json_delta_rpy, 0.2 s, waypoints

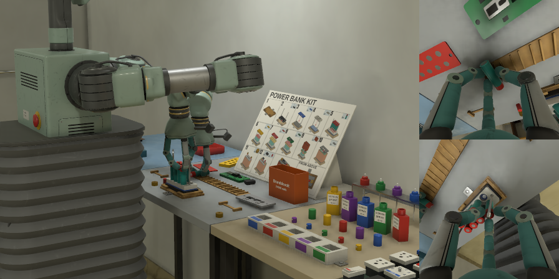R 368 -31 91, 8 5 -100, -96 -26 -9, 18, tips 0 -17 146, 16 9 146, -14 8 146. L 520 129 20, 0 0 -100, 1 -100 0, 18, tips 0 20 147, 13 -10 146, -12 -10 145. Base. Camera -588 -1786 577, 50 84 -20, 86 -51 -1

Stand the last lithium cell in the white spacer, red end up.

{"right": {"position": {"x": -0.2, "y": -0.1, "z": 5.8}, "grip": 0.17, "thumb": {"thumb_x": 0.0, "thumb_y": -3.5, "thumb_z": 0.0}, "index": {"index_x": 1.6, "index_y": 0.6, "index_z": 0.0}, "middle": {"middle_x": -3.5, "middle_y": 2.0, "middle_z": 0.0}}, "left": {"position": {"x": -0.1, "y": -2.0, "z": 11.2}, "rotation": {"roll": -0.7, "pitch": -0.1, "yaw": 1.8}, "grip": 0.02, "thumb": {"thumb_x": 0.0, "thumb_y": -7.9, "thumb_z": -2.7}, "index": {"index_x": -2.0, "index_y": 4.7, "index_z": -1.5}, "middle": {"middle_x": 1.8, "middle_y": 4.8, "middle_z": -1.8}}, "base": {"forward": 0.1, "left": 0.1, "turn_left": 0.0}}
